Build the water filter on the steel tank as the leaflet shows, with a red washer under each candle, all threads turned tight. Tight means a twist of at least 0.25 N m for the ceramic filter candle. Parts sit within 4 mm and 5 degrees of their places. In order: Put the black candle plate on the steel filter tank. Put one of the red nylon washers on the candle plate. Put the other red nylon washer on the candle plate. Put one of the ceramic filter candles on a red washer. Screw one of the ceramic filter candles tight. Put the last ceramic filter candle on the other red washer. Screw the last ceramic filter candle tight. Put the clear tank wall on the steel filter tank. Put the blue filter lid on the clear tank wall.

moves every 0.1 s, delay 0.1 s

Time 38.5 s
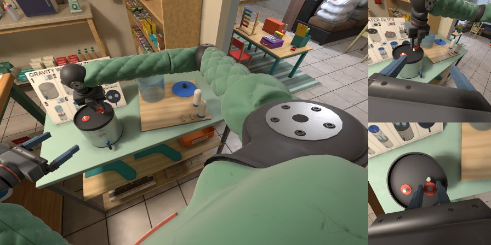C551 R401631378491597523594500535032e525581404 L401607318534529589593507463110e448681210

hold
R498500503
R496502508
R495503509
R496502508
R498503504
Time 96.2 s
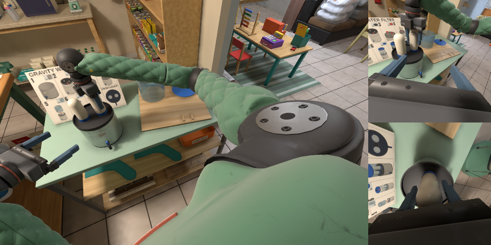C551 R399626380500600500583500445060e520602397 L401607319534529589593507463110e448681210

R500498498500444500500
R500498499500445500500
R500498499500445500500
R500498498500445500500
R500498498500445500500
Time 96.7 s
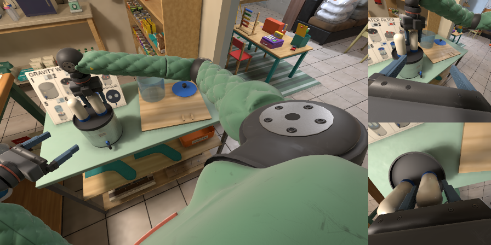C551 R399626380500600500589500546060e521593400 L401607318534529589593507463110e448681210

R500498498500445501500
R500498499500446500500
R500498499500444500500
R500499498500445500500
R501498499500444500500
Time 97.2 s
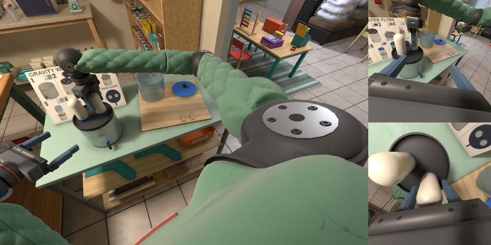C551 R399626380500600500505500600060e522586403 L401607318534529589593507463110e447681210

R500498499500446500500
R500498498500444500500
R500498498500444500500
R500498498499445500500
R500498499499444500500
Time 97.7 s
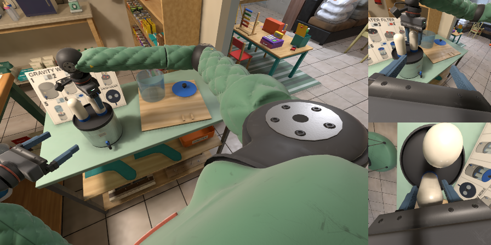C551 R399626380500600500416500554060e523580404 L401607318534529589593507463110e448681210

R500498499500449500500
R500499498500466500500
R500498498500484500460
R500498499500495500460
R500498499500499500460
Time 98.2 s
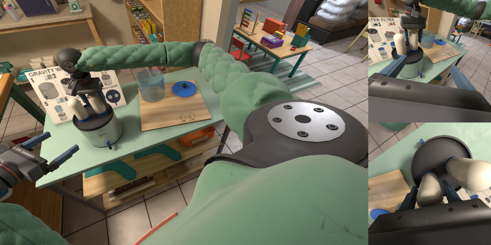C551 R399626380500600500402500481060e523577405 L401607318534529589593507463110e447681210

R500498498500500500460
R500499498500504500490
R500500498501524500490
R500501498501544500490
R500501498500554500500
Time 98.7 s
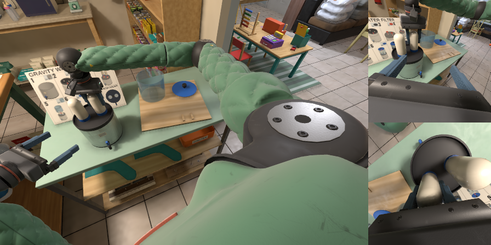C551 R399626380500600500400500495047e522578405 L401607318534529589593507463110e447681210

R500502498500556500500
R500502498500555500500
R500502498500555500500
R500502498500557500500
R500501498500555500500
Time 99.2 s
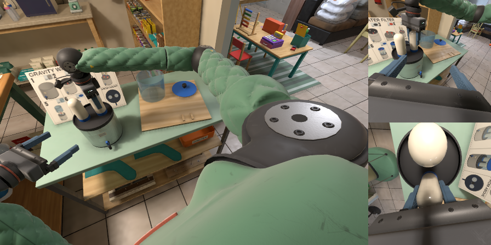C551 R399626380500600500445500583047e522583404 L401607319534529589593507463110e447681211

R500501498500557500500
R500501498500557500500
R500501498500556500500
R500501498500555500500
R500501498500557500500
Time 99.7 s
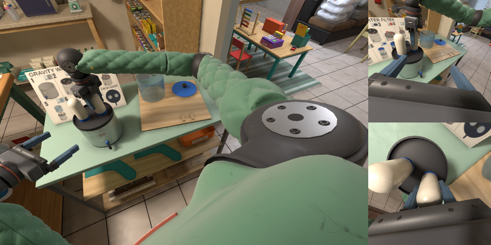C551 R399626380500600500544500590047e522589402 L401607319534529589593507463110e447681210

R500501498500556500500
R500501498500556500500
R500501498500556500500
R500501498500556500500
R500501498500557500500
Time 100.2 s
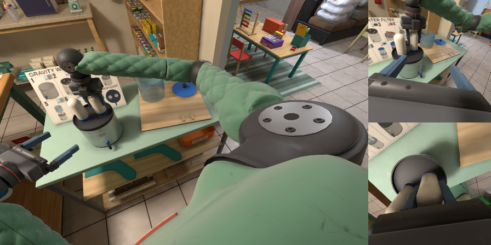C551 R399626380500600500600500506047e521597399 L401607319534529589593507463110e447681210

R500501498500556500500
R500501498500555500500
R500501498500553500500
R500501498500535500500
R500501498500518500513
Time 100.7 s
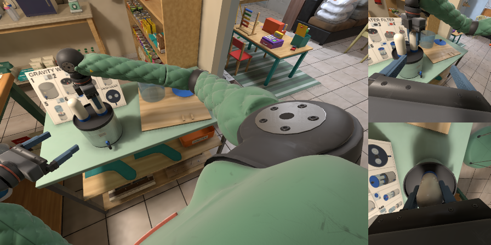C551 R399626380500600500556500417047e519605395 L401607319534529589593507463110e447681210

hold
hold
hold
hold
hold
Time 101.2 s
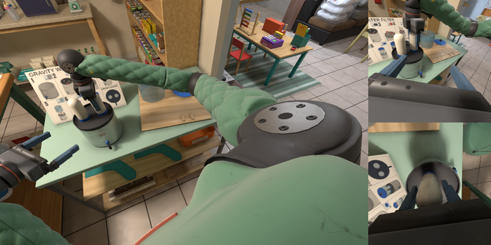C551 R399627380500600500543500410060e519607394 L401607319534529589593507463110e447681210

R500497498500477500500
R500496499500453500500
R500496500500445500500
R501498499500445500500
R500498498500444500500
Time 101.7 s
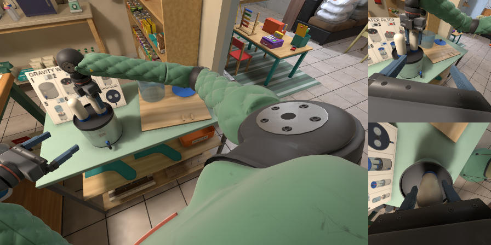C551 R399626380500600500589500455060e520602397 L401607319534529589593507463110e448681210

R500498498500444500500
R500498499500443500500
R501498499500445500500
R500498498499443500500
R500498498499444500500
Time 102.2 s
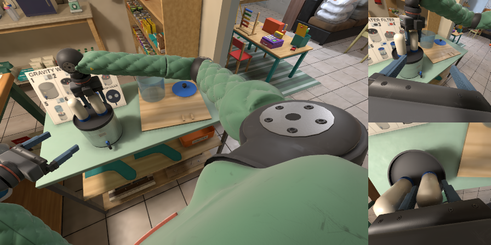C551 R400626380500600500582500557060e522593400 L401607318534529589593507463110e448681210

R500498498500445501500
R500498499500445501500
R500498499500446500500
R500499498500446500500
R500498498500446500500
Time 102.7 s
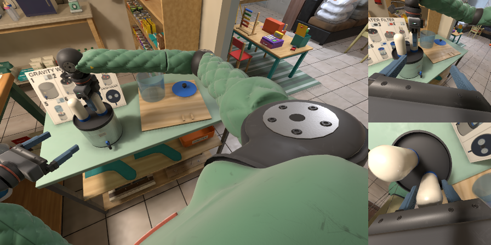C551 R399626380500600500491500600060e522586403 L401607318534529589593507463110e447681210

R500498499500447500500
R500498499500447500500
R500498498500447500500
R500498498500446500500
R500498498500446500500
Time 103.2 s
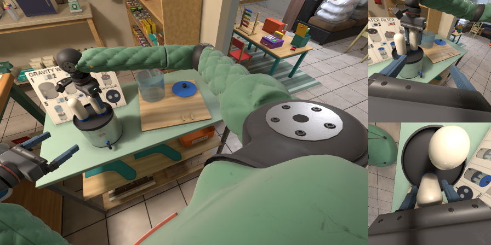C551 R399627380500600500411500545060e522580404 L401607318534529589593507463110e447681210

R500498499500446500500
R501499499500460500500
R500498499500478500460
R500498498500491500460
R500498498500498500460
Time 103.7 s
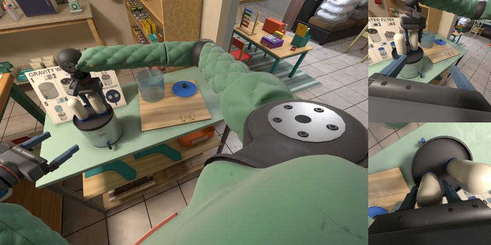C551 R399626380500600500403500476059e523577405 L401607318534529589593507463110e447681210

R500499498500500500460
R500499498500500500490
R500499498500514500490
R500501498500536500490
R500502498500549500500
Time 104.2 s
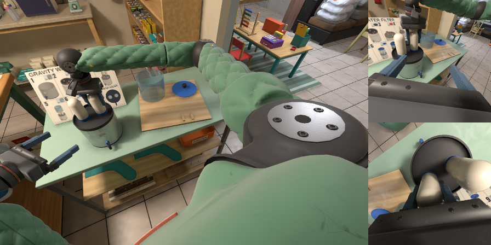C551 R399626380500600500400500492047e523577405 L401607318534529589593507463110e447681210

R500502498500553500500
R500502498500553500500
R500502498500553500500
R500502498500553500500
R500502498500554500500
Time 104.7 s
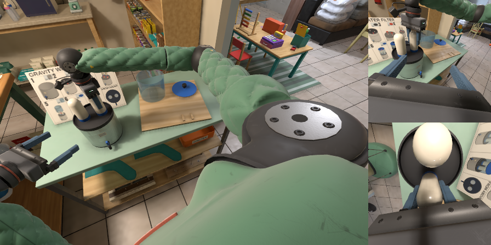C551 R399626380500600500439500579047e522582404 L401607319534529589593507463110e447681210

R500502498500555500500
R500502498500555500500
R500502498500556500500
R500502498500556500500
R500502498500557500500
